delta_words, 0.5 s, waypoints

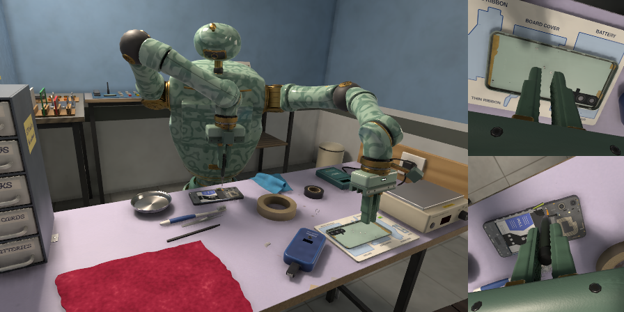R -17 324 820, -1 100 -1, 96 2 28, 11. L 353 366 608, 4 99 -11, -88 -2 -47, 12. Base. Camera 419, 2 34 94, 100 -5 0

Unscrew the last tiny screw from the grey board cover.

R down 1 tipaway 1 ccw 63 close 11 L right 0 tipaway 0 open 1 B500500500
